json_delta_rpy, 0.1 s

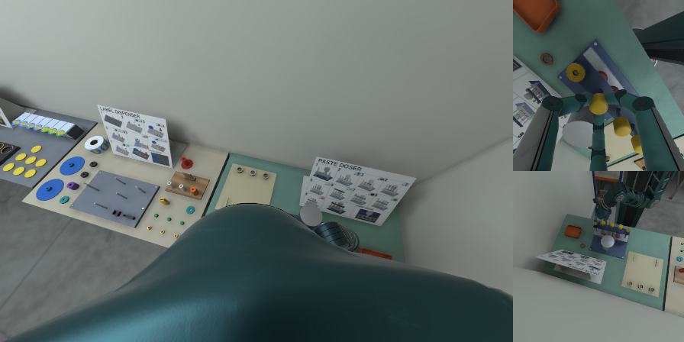R 132 -275 218, 0 -2 -100, 5 100 -2, 20, tips 0 -18 151, 16 9 150, -16 9 151. Base. Camera 94 -5 902, 49 -6 -87, -12 -99 0

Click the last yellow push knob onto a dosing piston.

{"arm": {"position": {"x": 0.2, "y": 0.1, "z": 2.9}, "grip": 0.04, "thumb": {"thumb_x": 0.0, "thumb_y": -11.7, "thumb_z": 7.7}, "index": {"index_x": 12.9, "index_y": 8.0, "index_z": 11.9}, "middle": {"middle_x": -13.8, "middle_y": 7.9, "middle_z": 12.7}}}
